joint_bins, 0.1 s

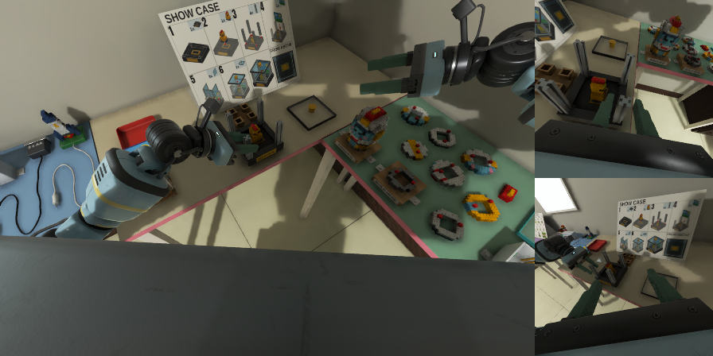R joints 111 58 -86 91 -39 41 -63, 608 -199 251, 33 85 -41, 93 -36 0, 80. L joints 53 30 -36 112 -128 57 -10, 537 71 95, 48 -68 -55, -81 -58 1, 34. Torso joints 398. Base. Head 3 60. Camera 184 3 525, 50 3 -87, 5 -100 0

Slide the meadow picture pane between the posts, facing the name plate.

128 128 128 128 128 128 128 185 128 128 128 128 128 128 128 80 128 128 128 128 128 128
